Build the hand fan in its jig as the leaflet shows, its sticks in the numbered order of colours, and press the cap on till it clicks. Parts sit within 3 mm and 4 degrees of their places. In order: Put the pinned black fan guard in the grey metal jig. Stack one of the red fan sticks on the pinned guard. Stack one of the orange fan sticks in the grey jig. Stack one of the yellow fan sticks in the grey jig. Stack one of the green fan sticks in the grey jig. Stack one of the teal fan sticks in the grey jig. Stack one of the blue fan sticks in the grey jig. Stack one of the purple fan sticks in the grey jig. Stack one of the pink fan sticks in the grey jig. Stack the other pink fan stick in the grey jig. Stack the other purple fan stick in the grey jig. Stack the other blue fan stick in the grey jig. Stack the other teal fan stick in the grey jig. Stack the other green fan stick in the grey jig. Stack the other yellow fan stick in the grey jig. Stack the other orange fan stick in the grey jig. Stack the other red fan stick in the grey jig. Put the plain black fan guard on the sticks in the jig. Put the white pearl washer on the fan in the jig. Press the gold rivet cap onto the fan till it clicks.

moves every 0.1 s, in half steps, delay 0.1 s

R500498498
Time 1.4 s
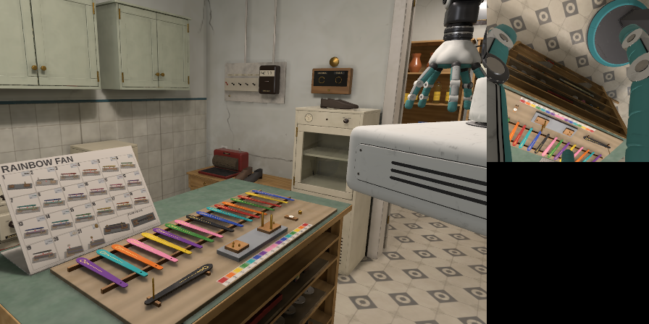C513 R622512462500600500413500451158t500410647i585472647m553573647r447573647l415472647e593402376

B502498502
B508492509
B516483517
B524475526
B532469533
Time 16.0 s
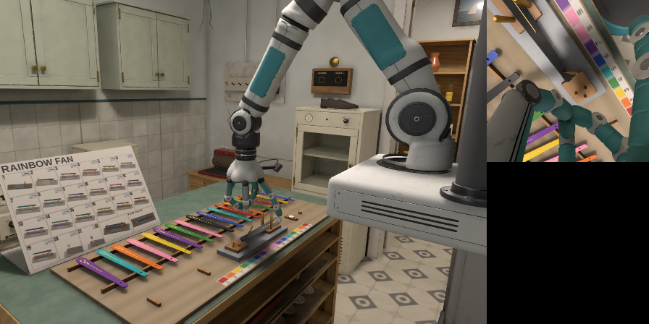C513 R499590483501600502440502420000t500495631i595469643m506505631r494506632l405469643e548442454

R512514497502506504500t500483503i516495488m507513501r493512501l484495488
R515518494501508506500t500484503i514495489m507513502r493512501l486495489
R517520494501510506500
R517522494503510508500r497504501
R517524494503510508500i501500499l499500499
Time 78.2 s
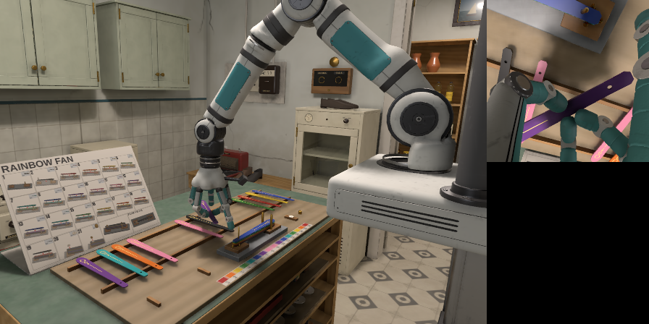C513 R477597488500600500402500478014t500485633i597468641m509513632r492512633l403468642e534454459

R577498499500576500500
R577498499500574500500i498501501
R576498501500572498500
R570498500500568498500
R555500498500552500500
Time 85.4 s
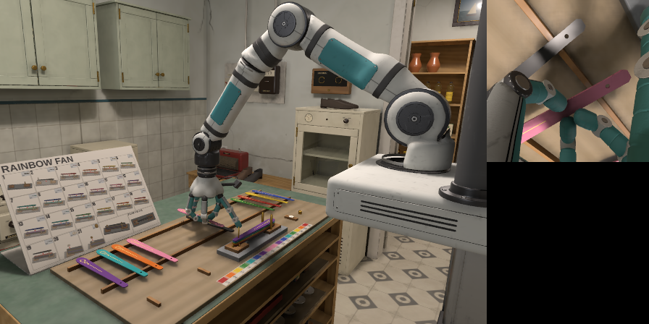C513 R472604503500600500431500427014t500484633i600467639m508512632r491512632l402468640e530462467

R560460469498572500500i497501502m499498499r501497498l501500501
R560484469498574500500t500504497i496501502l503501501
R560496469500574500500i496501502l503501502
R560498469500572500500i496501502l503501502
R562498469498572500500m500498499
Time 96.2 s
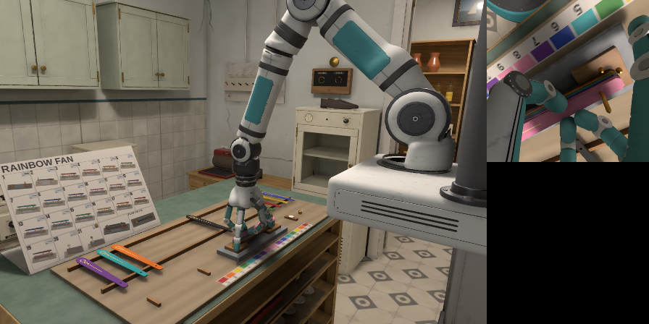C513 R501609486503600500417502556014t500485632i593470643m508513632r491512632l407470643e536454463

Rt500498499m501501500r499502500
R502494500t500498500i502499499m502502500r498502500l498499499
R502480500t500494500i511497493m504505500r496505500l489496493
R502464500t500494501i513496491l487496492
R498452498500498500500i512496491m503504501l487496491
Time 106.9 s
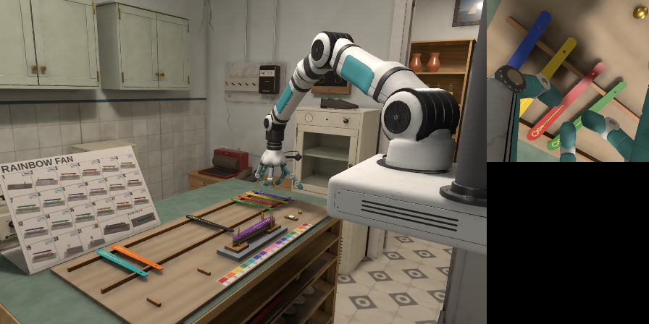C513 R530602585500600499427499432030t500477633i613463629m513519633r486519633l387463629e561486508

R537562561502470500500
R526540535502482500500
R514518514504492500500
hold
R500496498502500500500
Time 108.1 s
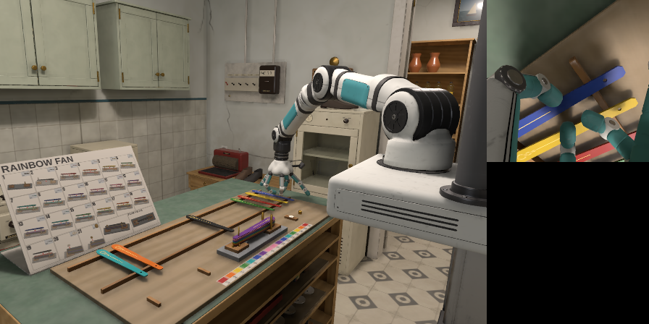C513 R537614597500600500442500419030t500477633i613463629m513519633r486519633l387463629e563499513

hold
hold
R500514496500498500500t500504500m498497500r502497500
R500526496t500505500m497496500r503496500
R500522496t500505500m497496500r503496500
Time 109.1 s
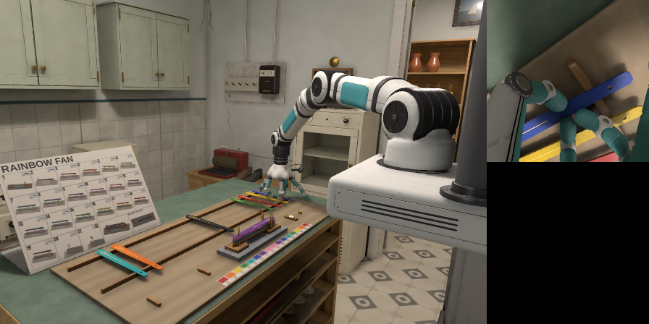C513 R537618597500600500443500418015t500485632i612464630m509513632r491513632l388463630e563503514

Rt500504498i494502505m499497498r502497498l506502505
Rt500503499i494502505m499497499l506502505
R500496498i494502505l506502505
R500492498i494502504l506502504
R500478498t500503498i494502504l506502504
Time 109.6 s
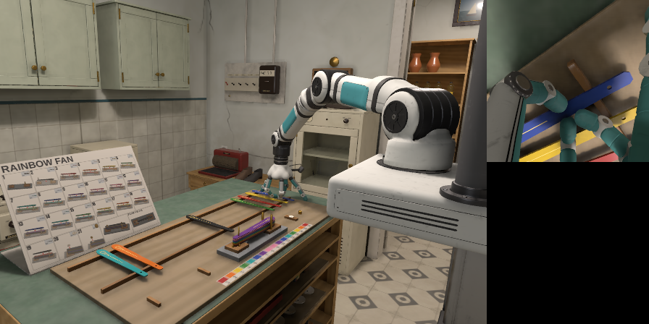C513 R537618597500600500443500418014t500485633i603466637m509513632r491513632l398466638e563502513

R499462494i494502504l506502504
R494438479500508500500i494502504r501498499l506503504
R489420458500516500500i494502504l505502503
R478416431500528500500
R471430406500538500500
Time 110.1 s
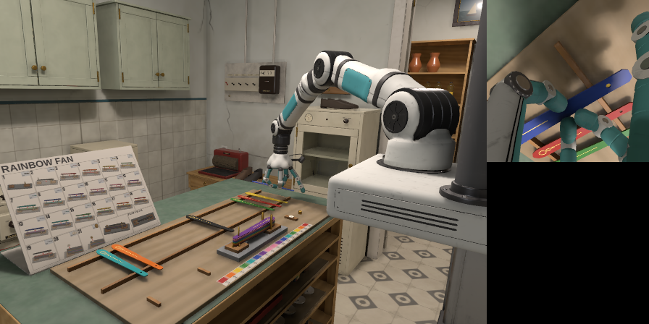C513 R535602589500600500433500426014t500485633i594469643m509512632r491513632l406469643e562483507

R466458395498542500500
R466482393498542500500
R466496393498544500500
R466498395498544500500r500497498
R468498395498542500500
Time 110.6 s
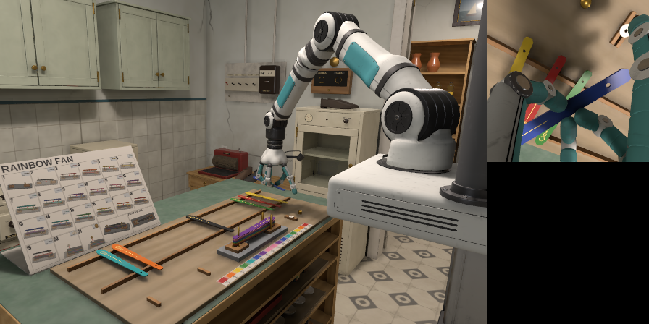C513 R525597561500600500409500458014t500485633i593469643m509512632r492513632l406469643e558464494

R468498393500542500500
R468498393500544500500
R468498395498544500500
R468498395498544500500
R468498395500542500500
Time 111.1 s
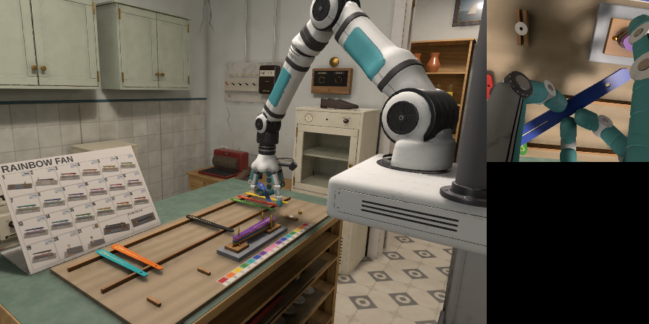C513 R516597532500600500400500498014t500485633i593469643m509512632r491513632l406469643e553454480

R468498395500542502500t500504497r499497499
R468498395498544502500
R468498397498544500500
R468498397498542500500
R470498400500542502500
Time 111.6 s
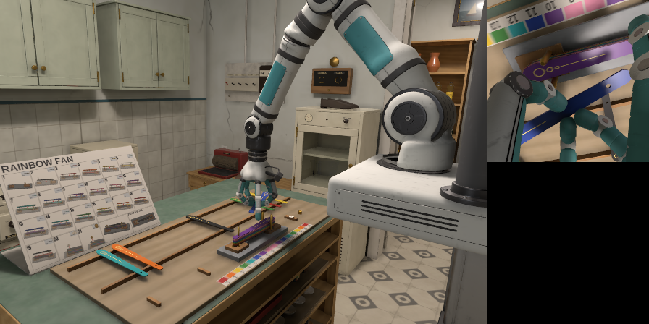C513 R507597504501600500407501537014t500485633i593469643m509512632r491513632l406469643e548448467

R471498406500540502500
R479500427498530500500
R487502454498520500500
R496502479
hold
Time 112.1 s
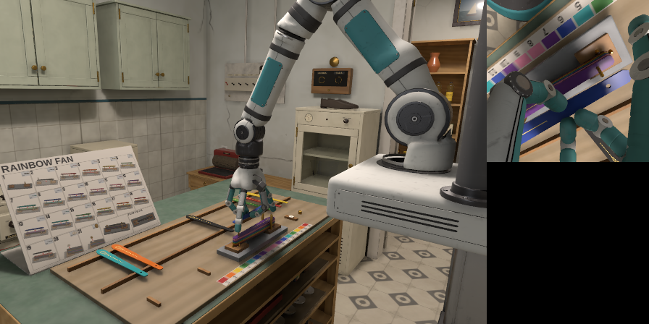C513 R501597487501600501419500558014t500485633i593469643m509512632r491513632l406469643e544446459

hold
R502498500
hold
hold
R504500502
hold
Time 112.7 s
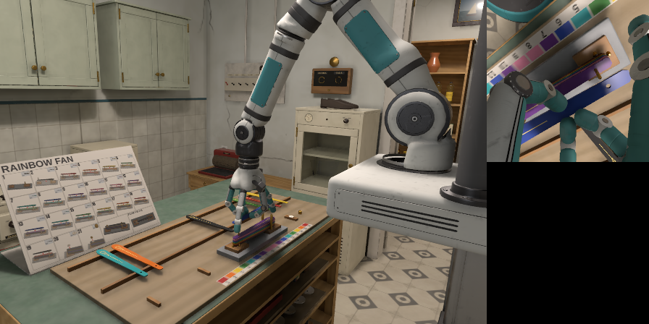C513 R501597487501600500419500558014t500485633i593469643m509512632r491513632l406469643e544446459

hold
R504498500
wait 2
R504508502493500493500
R504516502487500488500
R502518502491500491500
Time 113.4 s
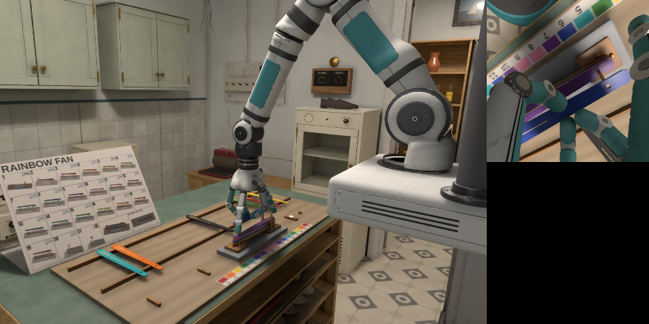C513 R502599487505600495419507558014t500485633i593469643m509512632r491513632l406469643e542449461

R504514502
R504512500
R504516500m500497499r498497500
R502528500
R502536500
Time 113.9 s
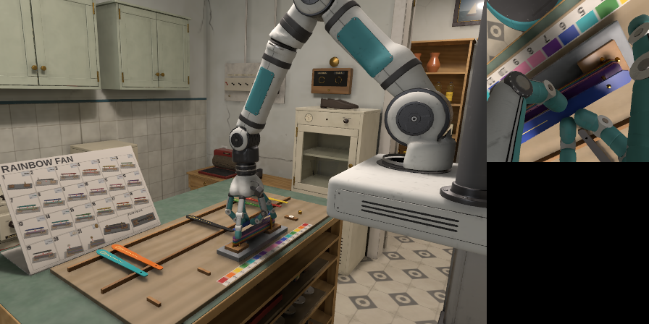C513 R502605488507600494419509558014t500485633i593469643m509512632r491513633l406469643e538453464

R502526500
hold
hold
hold
hold
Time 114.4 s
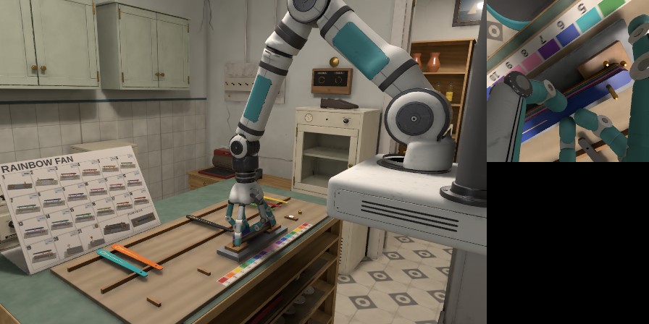C513 R502608487507600494419509558014t500485633i593469643m509512633r491512633l406469643e537455465

R502500500r499498499
Rt500502499m500499500r500499500
R504500500t500499500m500501500r500500501
Rr499501500
Rt500499500m501501500
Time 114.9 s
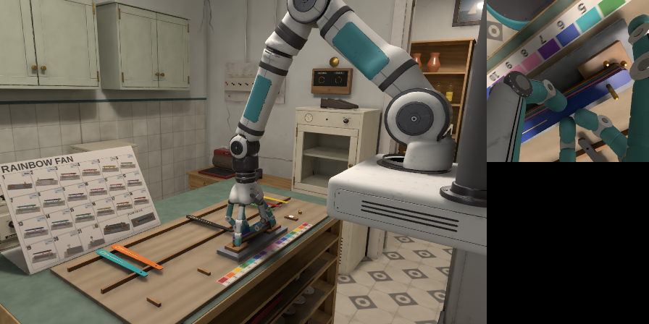C513 R502608488507600494419509558015t500484633i593469643m509512632r491512632l406469643e537455465

R502496500t500498500m501502500r498502500
R502480500t500497500m502503501r498503501
R502464500t500495499i505498497m504505500r496505500l495498497
R498456498500498500500t500495500i512496492m504505500r497505500l488496492
R489458495500492500500t500496500i513496491l487496491
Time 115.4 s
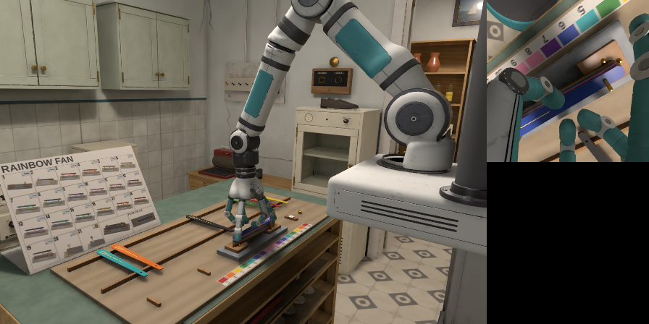C513 R502602487507600494419509557026t500479633i598468641m512517632r487517632l401468640e540451463

R460474481500476500500i512496491l488496491
R431490470500460502500i509497493l492498493
R410498461502450502500i506498495l495499495
R403500456502446502500l497499497
R399498454500442504500i501500499
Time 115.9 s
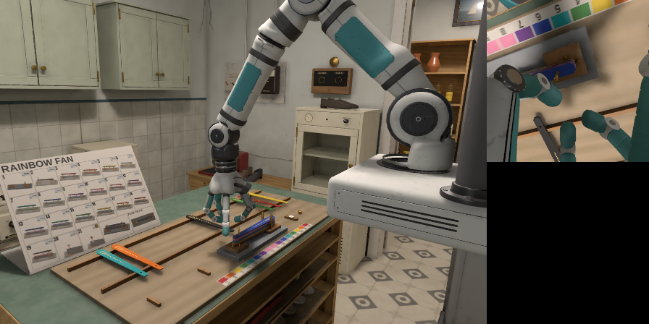C513 R482599479507600498403508524030t500477633i612463630m514519633r486519633l389464630e533454456

R399498456500442504500i501500499l499500500
R399498456499442506500l499500500
R399498456499442506500i502499498
R399498456500444504500
R399500456500444504500
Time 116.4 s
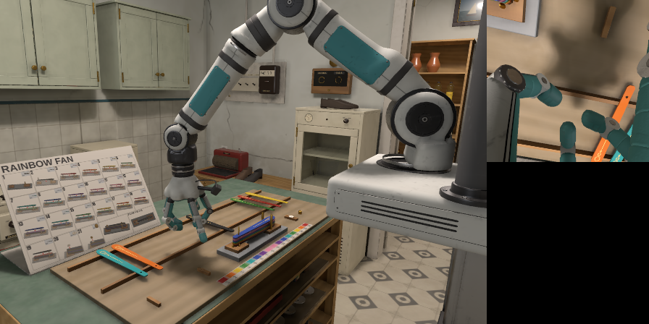C513 R454599467505600501405505470030t500477633i612463630m514519633r486519633l387463629e521464448

R399508454497442506500i501500499
R403518452497442506500
R414544447498444504500
R428564445498448504500
R453560452500460504500
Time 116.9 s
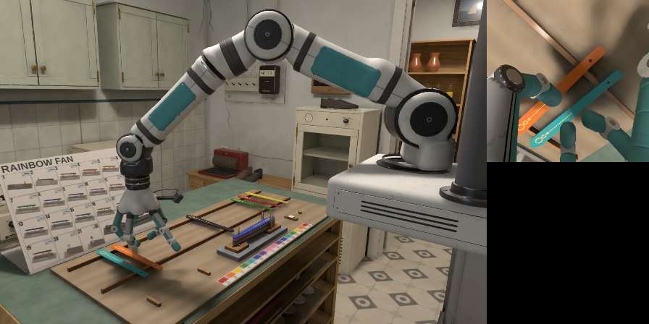C513 R429608453502600500433502426030t500477633i611464631m514519633r486519633l387463629e508483441

R476540467500474504500
R492518485500488504500
hold
R502498500
hold
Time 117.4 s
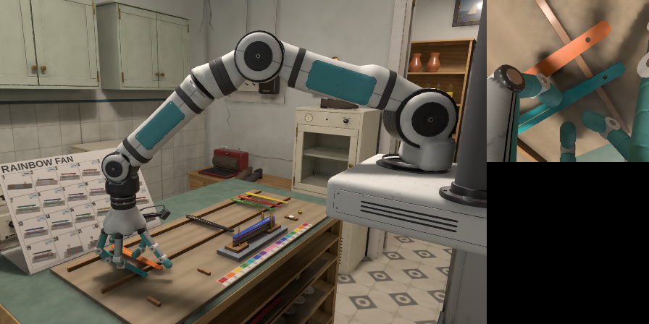C513 R425614449500600501443500418030t500477633i611464631m514519633r486519633l387463629e505489439

R504500500t500502500m499499500r501499500
R506512501t500505500m497496500r503496500
R506522501498500500500t500505500
R506520499t500505500m497496500r503496500
R504512500t500505500m497496500r503496500
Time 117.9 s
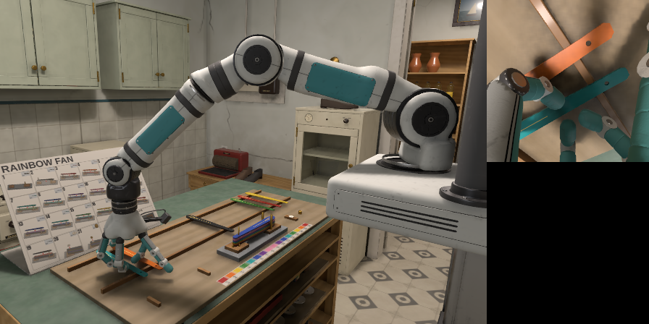C513 R425618448500600500443500418021t500482633i611464631m511515633r489515633l387463629e505491440

Rt500500499m500499500r500499500
Rt500502498i500500499m499498498r501498498l502500501
Rt500503498i497501503m498497498r502497498l505501504
Ri495502504l506502505
Ri495502504l506502505
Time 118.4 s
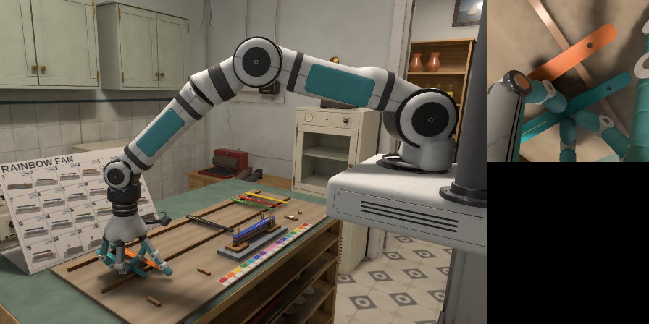C513 R425618449500600500443500418015t500484632i606465635m509513632r491513632l389464631e505491440

Ri496501503l506502505
R504498498i494502504l506502505
R504492498i494502504l506502505
R504480500
R506464503498502500500t500503498i495502503r501497498l506502505
R514440514500512500500i495502503l506502504
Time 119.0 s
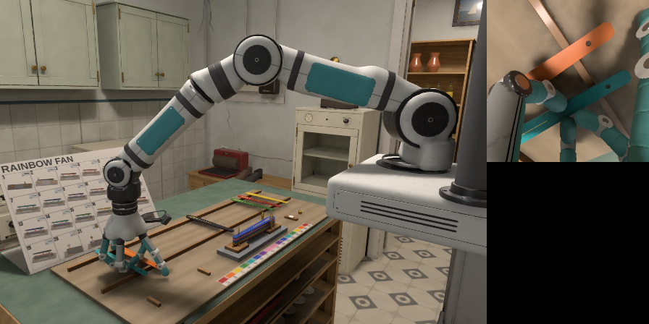C513 R425616449500600500442500418015t500484632i599468640m509512632r491513632l395466635e506488440

R531420528500524500500l506502504
R561418544500540500500i497501502l506502504
R590434553500554500500l507502504
R604460553500560500500
R609484551498562498500
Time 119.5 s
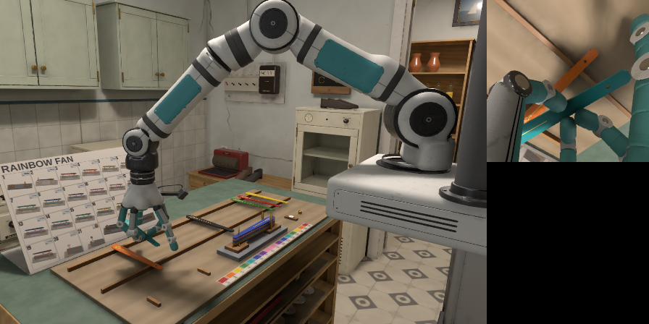C513 R440598459499600500418499442015t500484632i594470643m509512632r491513632l404469641e518466445

R611496552498562498500
R611498552500562498500
R611498552502562498500
R611498552500562498500
R611498550500562498500
